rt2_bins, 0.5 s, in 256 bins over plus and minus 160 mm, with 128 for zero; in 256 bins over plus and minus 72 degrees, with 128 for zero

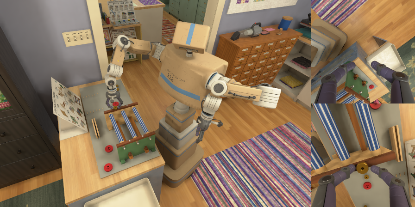R 464 -233 203, 0 -1 -100, 78 -62 0, 34, tips 0 -26 146, 0 25 147. L 319 354 319, 17 0 -99, 79 60 14, 34, tips 0 26 146, 0 -25 147. Base. Camera 899 618 1116, -51 -52 -69, -74 68 3

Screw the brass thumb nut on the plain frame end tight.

0 128 128 128 129 128 94 234 128 131 127 128 123 127 128 128 128 128 128 128 185 128 128 128 128 128 128 128 128 128
